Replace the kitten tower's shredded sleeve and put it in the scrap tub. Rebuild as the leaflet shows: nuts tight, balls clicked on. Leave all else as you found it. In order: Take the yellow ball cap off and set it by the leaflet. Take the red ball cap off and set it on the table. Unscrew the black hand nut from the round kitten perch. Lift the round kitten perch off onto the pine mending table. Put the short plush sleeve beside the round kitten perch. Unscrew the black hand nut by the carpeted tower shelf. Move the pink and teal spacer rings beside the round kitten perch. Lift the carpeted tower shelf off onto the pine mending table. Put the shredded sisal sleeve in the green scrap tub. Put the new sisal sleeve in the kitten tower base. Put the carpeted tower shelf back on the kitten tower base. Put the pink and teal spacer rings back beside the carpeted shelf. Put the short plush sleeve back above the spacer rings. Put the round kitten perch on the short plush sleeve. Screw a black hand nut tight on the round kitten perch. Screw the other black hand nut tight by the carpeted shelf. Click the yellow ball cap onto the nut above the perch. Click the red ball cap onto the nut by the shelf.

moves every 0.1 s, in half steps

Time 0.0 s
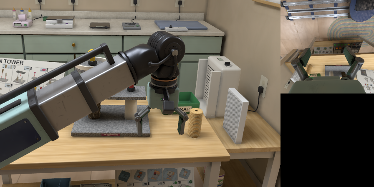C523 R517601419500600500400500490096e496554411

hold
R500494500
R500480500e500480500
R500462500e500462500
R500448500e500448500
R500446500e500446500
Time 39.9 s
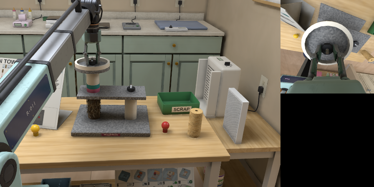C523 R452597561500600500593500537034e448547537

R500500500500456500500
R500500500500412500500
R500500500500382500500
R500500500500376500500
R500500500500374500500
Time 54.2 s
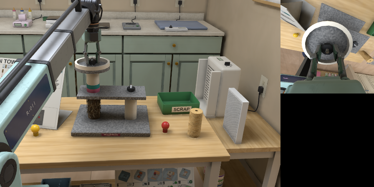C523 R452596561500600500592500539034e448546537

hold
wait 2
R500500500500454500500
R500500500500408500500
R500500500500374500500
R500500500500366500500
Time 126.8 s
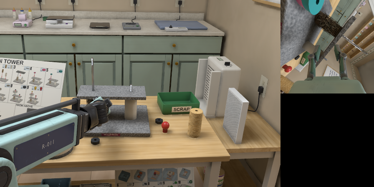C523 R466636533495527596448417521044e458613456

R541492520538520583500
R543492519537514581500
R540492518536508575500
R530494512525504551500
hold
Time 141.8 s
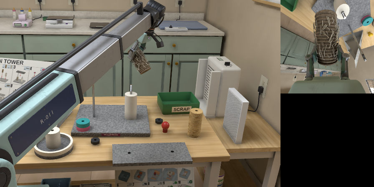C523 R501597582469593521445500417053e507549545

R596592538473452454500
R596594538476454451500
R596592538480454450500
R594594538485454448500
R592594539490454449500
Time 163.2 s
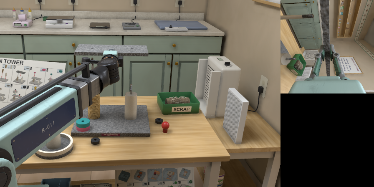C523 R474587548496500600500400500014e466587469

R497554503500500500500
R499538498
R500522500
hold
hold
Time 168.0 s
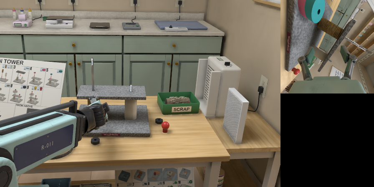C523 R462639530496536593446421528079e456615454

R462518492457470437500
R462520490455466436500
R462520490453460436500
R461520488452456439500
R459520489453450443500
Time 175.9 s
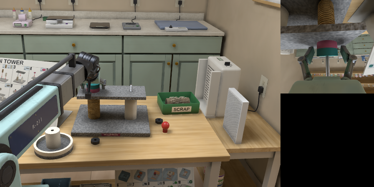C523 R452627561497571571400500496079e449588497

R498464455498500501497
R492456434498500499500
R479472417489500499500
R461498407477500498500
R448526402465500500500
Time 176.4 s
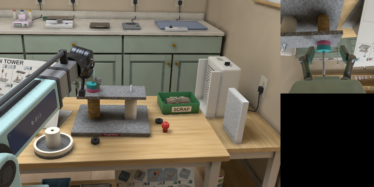C523 R448622545497577564400500496076e445581485

R437544401456500498500
R435550400450500499500
R435550400448500498500
R435550402446502499500
R435550400448500498500
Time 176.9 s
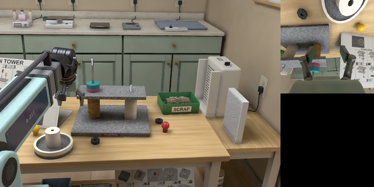C523 R434632522499595532400500497076e433581480

R435550402449500498500
R438548405452500499500
R446540418460500499500
R457532437471500500500
R472520458482500501500
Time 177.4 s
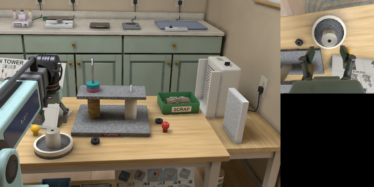C523 R422641504500600503400500497076e422586478

hold
hold
hold
R500502500
hold
hold
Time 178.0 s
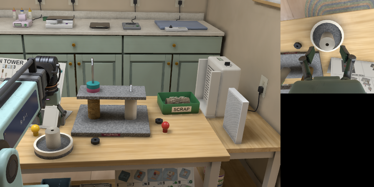C523 R421642502500600500400500497076e421587478

R500520500
R500538500
R500554500
R500554500
R500550500
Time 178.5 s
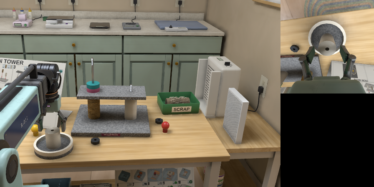C523 R421650502500600500400500497076e421593478

R500542500
R500528500
hold
hold
hold
R500498500500500500460
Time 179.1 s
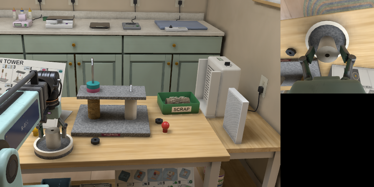C523 R421656502500600500400500497076e421598478

R500500500500500500460
R500500500500500500460
hold
R500500500500500500460
R500502500500500500490
R500500500500500500490
R500500500500500500490
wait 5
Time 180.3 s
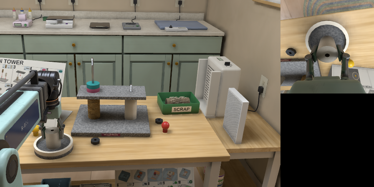C523 R421656502500600500400500497055e421598477

hold
R501478502
R502452506
R509422518
R517404531
R526394547
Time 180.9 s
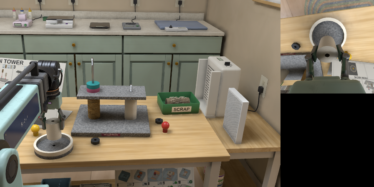C523 R422644505500600500400500497055e422589480

R533392557
R535394565
R537396566
R537398566
R538398568
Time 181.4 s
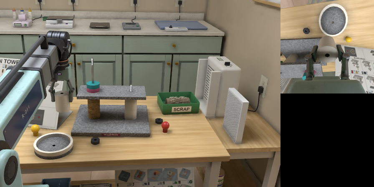C523 R429621519499600500400499497055e428569494

R538400570
R539400572
R539402572
R539404572
R541406574
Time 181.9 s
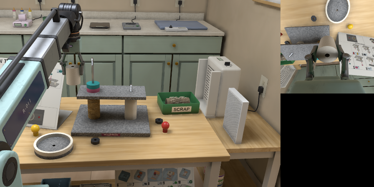C523 R438598534499600500400499497055e436549511

R542406576
R542406577
R542408577
R542414576
R538426570
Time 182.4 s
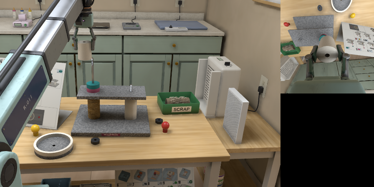C523 R448578552499600500400499497055e444530529

R531462558
R524502543
R515538525
R507554510
R501552504
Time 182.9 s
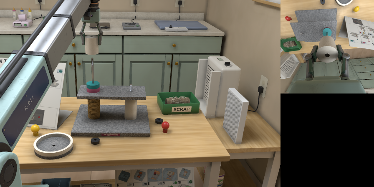C523 R453578561499600500400499497055e449530538

R500538500
R500522500
hold
hold
hold
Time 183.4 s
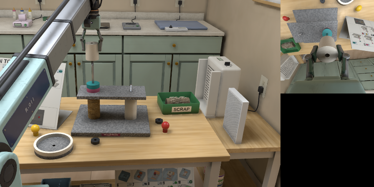C523 R453583561500600500400500497055e449534537

R500524500
R500552500
R500584500
R500600500
R500604500
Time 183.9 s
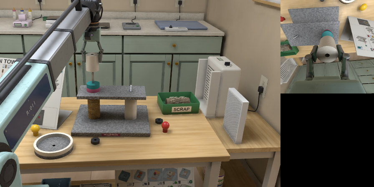C523 R453598561500600500400500497055e449545537

R500596500
R500574500
R499550498
R500526500
hold
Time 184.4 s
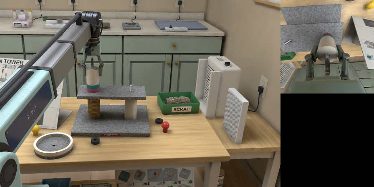C523 R452611560500600500400500497055e449559536

hold
R500502500500498500522
hold
hold
hold
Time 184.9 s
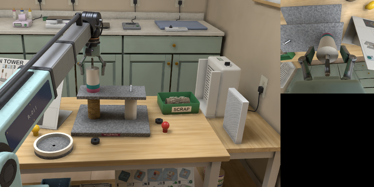C523 R452611560500600500400500496077e449559536

R500496500
R500478500
R500454500
R499426498
R497412490500500500460
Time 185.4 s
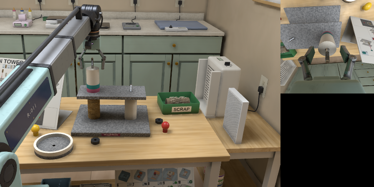C523 R452602560500600500400500496077e449553536

R490412465
R484428434
R476462407
R473500395
R474544401
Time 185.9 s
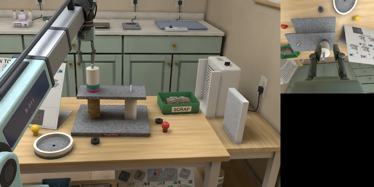C523 R448592544500600500400500496037e445542522

R478578415
R481598426
R483606432
R483606432500502500500
R484606434
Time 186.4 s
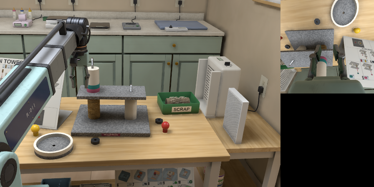C523 R444614527500600500400500496037e441561505

R484606434
R484606434
R484606434
R482604435
R482602435
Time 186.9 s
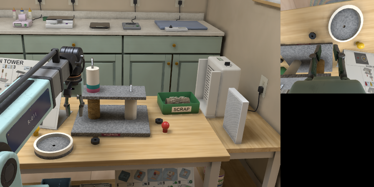C523 R440638512500600500400500497037e437582489

R485596438
R488578449
R492556465
R495530481
hold
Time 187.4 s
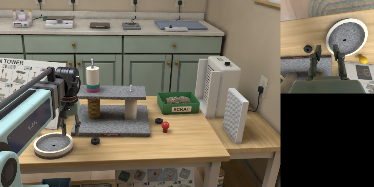C523 R438652503500600500400500497037e435595479

R499502498
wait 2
R500516500
R500532500
R500544500
R500546500
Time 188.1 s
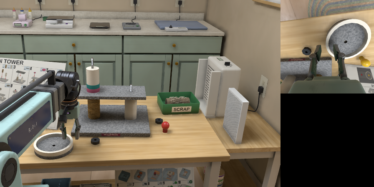C523 R438657503500600500400500497037e435599478

R500542500
R500536500
R500522500
hold
hold
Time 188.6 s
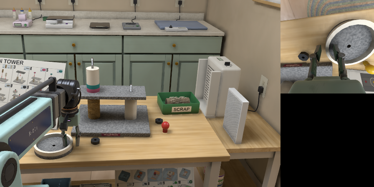C523 R438664503500600500400500497037e435605479

hold
R500500500500500500463
hold
hold
hold
hold
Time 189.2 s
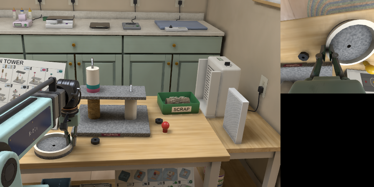C523 R438664503500600500400500497010e435605479

hold
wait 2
R502474501
R505446505
R513412515
R522392527
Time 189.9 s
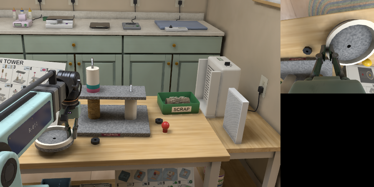C523 R439654505500600500400500497010e435598479

R534382540
R542380546
R545382550
R546382552
R544382554
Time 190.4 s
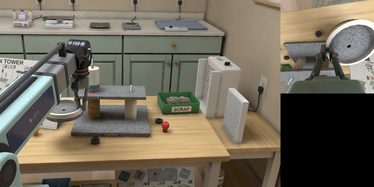C523 R449627515500600500400500497010e443576490

R544380554
R546382554
R546382552
R546382552
R546382552
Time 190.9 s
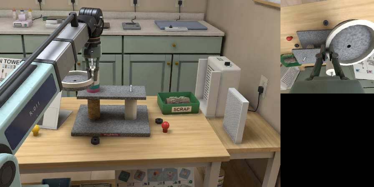C523 R459600527500600500400500497010e452553503

R546382554
R545384556
R542390567
R538404583
R527428603
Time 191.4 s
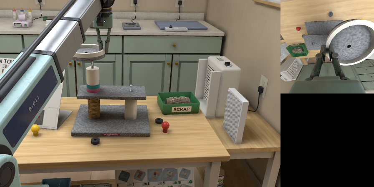C523 R468576542500600500400500497010e461530518

R518454615
R509496606
R505536584500498500500
R503564549
R500570521
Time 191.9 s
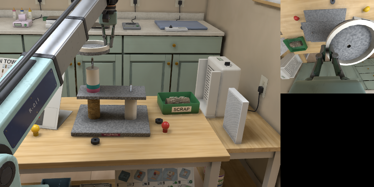C523 R470580561500600500400500496010e464530538

R499558504
R499542498
R500522500
hold
hold
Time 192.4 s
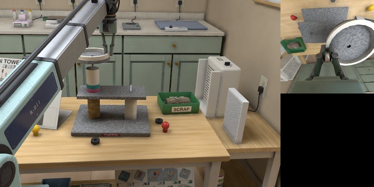C523 R470587561500600500400500496010e464538538

hold
R500516500
R500532500
R500546500
R500546500
R499538498
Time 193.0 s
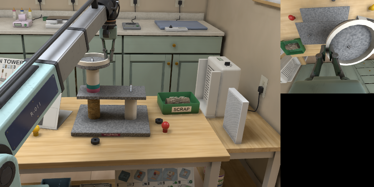C523 R470594561500600500400500496010e464544538

R500530500
hold
R500506500
hold
hold
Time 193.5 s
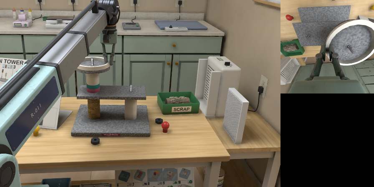C523 R470598561500600500400500496010e464547538

R500502500500500500527
hold
hold
hold
hold
hold
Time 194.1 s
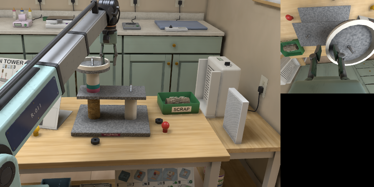C523 R470598561500600500400500496037e464548538

R499488498
R498464494
R494448472500502500516
R488444441
R480462408
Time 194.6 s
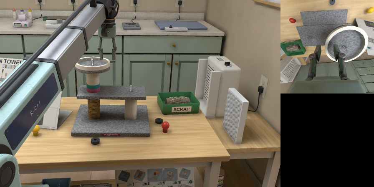C523 R469590555500600500400500497046e463541534

R476484386
R475516380
R476544384
R478570398
R483592416
